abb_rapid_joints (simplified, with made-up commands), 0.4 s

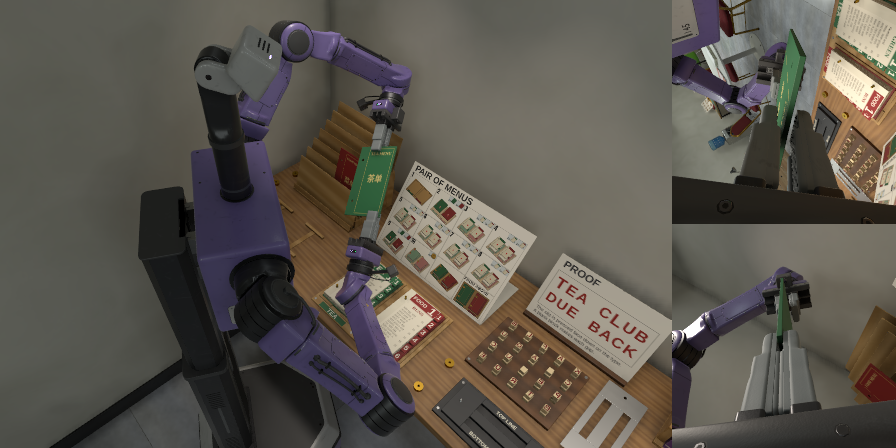R joints 49 37 81 118 94 -61 41, 378 75 300, 45 73 52, 63 15 -76, 3. L joints 148 24 -3 89 64 -120 -32, 439 242 386, -45 -73 -52, 63 16 -76, 13. Torso joints 831. Base. Camera 67 -757 1177, 17 68 -72, 97 -24 0
T_ROB_R: MoveAbsJ [49.2,37.3,81.1,118.0,93.6,-60.7,40.5], v10, fine, tool0;
T_ROB_R: g_MoveTo 3.0;
T_ROB_L: MoveAbsJ [147.6,24.0,-2.7,89.4,63.6,-120.0,-32.4], v10, fine, tool0;
T_ROB_L: g_MoveTo 13.0;
Set_torso [831.2];
Set_base [0.0,0.0,0.0];

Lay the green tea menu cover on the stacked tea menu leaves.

T_ROB_R: MoveAbsJ [42.2,42.8,78.6,121.5,95.3,-64.8,38.5], v150, fine, tool0;
T_ROB_R: g_MoveTo 0.0;
T_ROB_L: MoveAbsJ [148.5,23.6,-2.8,82.3,62.5,-129.4,-23.3], v100, fine, tool0;
Set_base [0.0,-0.1,0.0];
